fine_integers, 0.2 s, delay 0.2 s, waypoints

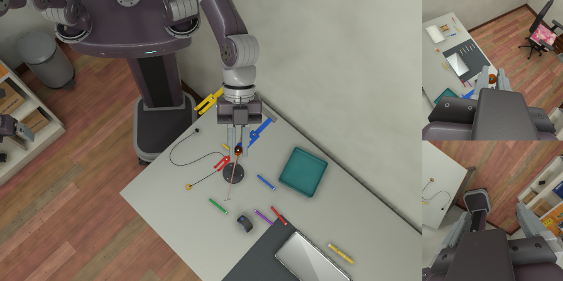R 467 -338 580, 0 0 -100, 0 -100 0, 94. L 625 320 830, 74 -2 -67, -3 -100 1, 18. Base. Camera 871 245 1605, -33 2 -94, 5 100 0
46740,-33793,57985,-31411,-2,31,9400,62468,32028,82984,28560,-333,12666,1839,0,0,0

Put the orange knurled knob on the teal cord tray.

46744,-33715,58005,-31410,-1,15,9400,64347,32732,83412,28680,1725,13805,0,12,59,-13
